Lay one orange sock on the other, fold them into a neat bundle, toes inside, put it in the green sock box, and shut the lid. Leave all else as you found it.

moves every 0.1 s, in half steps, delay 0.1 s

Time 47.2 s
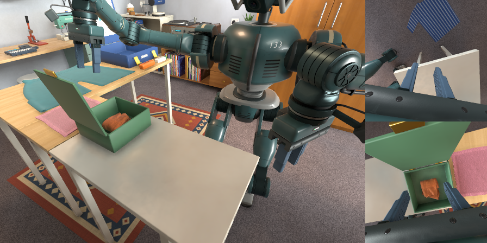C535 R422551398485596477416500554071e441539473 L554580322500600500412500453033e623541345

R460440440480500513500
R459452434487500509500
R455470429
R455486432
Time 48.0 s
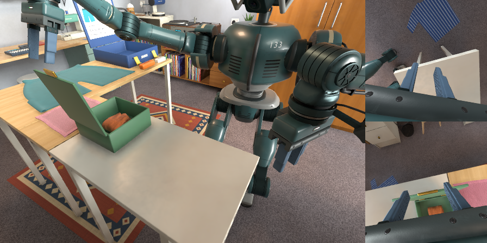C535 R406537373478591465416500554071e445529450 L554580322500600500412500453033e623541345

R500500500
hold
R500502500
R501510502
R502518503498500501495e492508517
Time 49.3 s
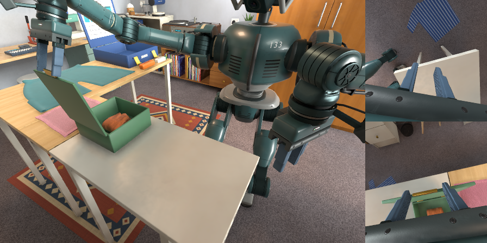C535 R406546375477590464416500554065e442534456 L554580322500600500412500453033e623541345

hold
hold
hold
hold
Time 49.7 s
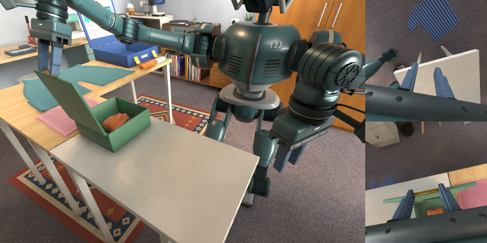C535 R407546375477590464416500554050e442534456 L554580322500600500412500453033e623541345

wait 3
R507498517
R519494536502502499500
R533492557505502497500
R543496572507500496500
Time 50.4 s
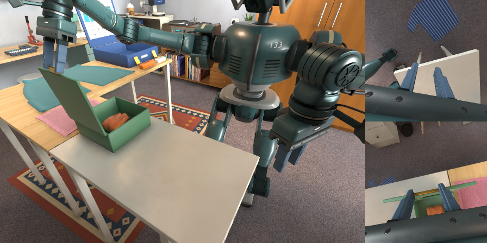C535 R408546378476590464416500554050e442535459 L554580321500600500412500453033e623541345

R550502582507500496500
R555510586508500494500
R553520585508500494500
R552528583508500494500
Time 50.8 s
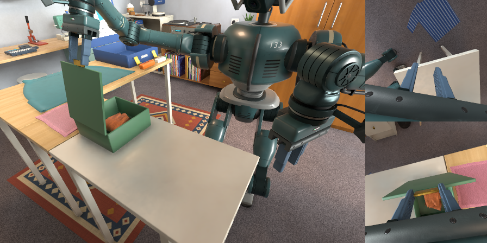C535 R420547397479592467416500555050e441539472 L554580322500600500412500453033e623541345

R551538581508500494500
R549546578507500496500
R546556573507498496500
R542564568508500494500
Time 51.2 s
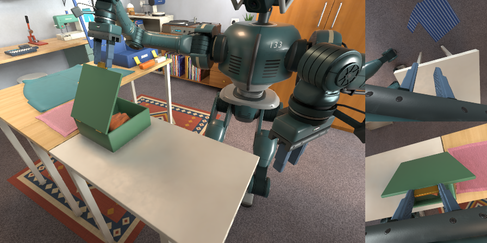C535 R431555413481594471416500555050e443547487 L554580322500600500412500453033e623541345

R538572561508500494500
R535578556507500496500e533538564
R530584550507500496500e535540561
R525588541508500494500e534534552
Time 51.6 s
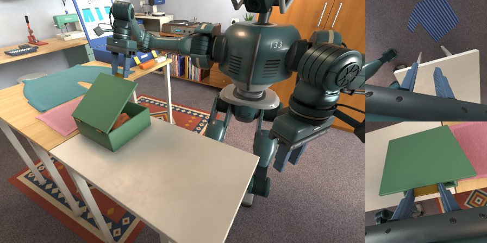C535 R439571426484595474416500554050e449555503 L554580322500600500412500453033e623541345

R519586533e534524545
R514580524508500497500e528518535
R508568516
R507552510506500498500
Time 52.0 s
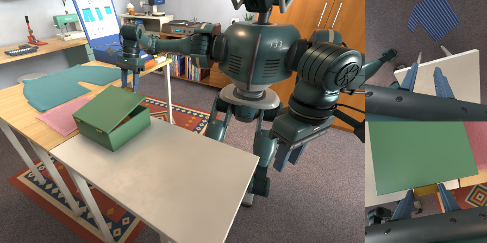C535 R443588432486596478416500554050e456562513 L554580322500600500412500453033e623541345

R504536507
R502526503
R499518503503500498500
R499516503
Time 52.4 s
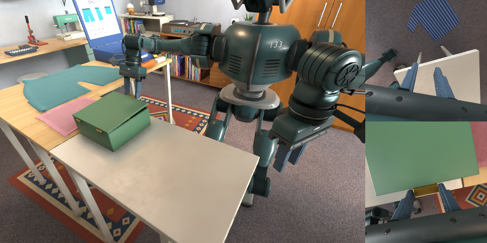C535 R443595433486597479416500554050e459562516 L554580322500600500412500453033e623541345

R501512502
R501510502
R501508502
R501508502503502498500
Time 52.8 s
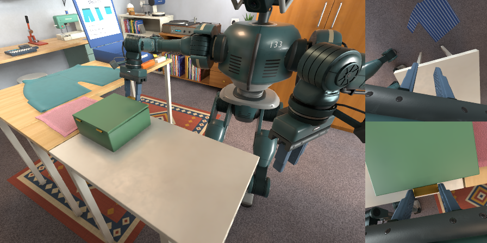C535 R444598433487597479416500554050e459562517 L554580322500600500412500453033e623541345

R501508502
hold
R501504502
R501506502
hold
R501510502
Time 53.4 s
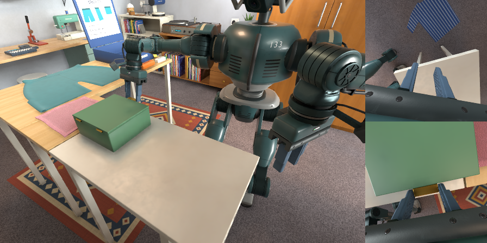C535 R444599433487597480416500554050e459562517 L554580322500600500412500453033e623541345

hold
R499512503
R499514503504500499500
R499516503504500499512
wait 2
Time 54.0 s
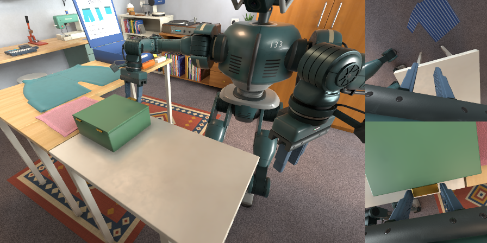C535 R444601434488597481416500554060e460562517 L554580322500600500412500453033e623541345

hold
R500496500500500500508
R502484503
R506466508500500500512
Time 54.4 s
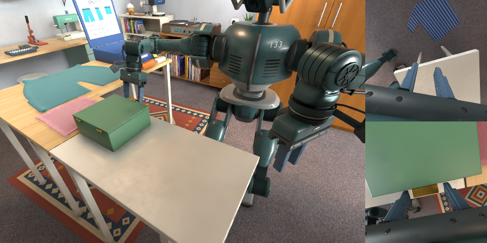C535 R444601434488598481416500554070e459561517 L554580322500600500412500453033e623541345

R503444515e500510500
R497428517500500500509e493506490
R484418515
R476418514e484480487
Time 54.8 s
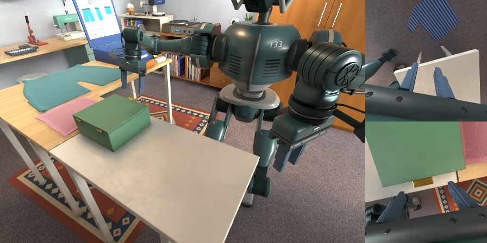C535 R443588437488597481416500554087e459563516 L554580322500600500412500453033e623541345

R476428511500500500503e486472486
R481446508e489476491
R488470503
hold
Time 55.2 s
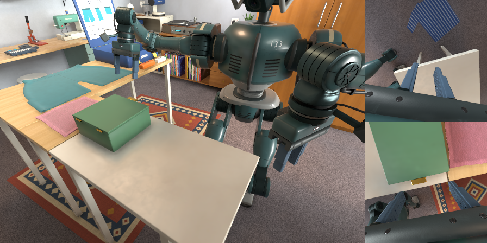C535 R439574439488597481416500554090e456558514 L554580322500600500412500453033e623541345

hold
hold
hold
hold
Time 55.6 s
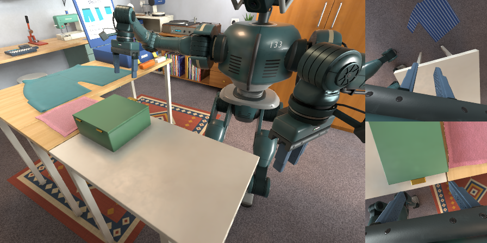C535 R438573439487597481416499554090e456557513 L554580322500600500412500453033e623541345

hold
hold
hold
hold
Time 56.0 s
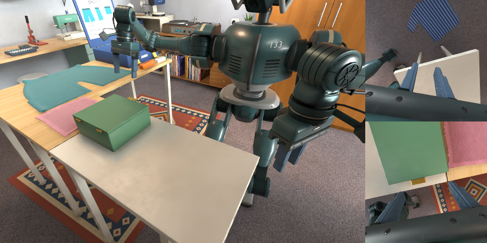C535 R438574439487597481416499554090e456557513 L554580322500600500412500453033e623541345

done
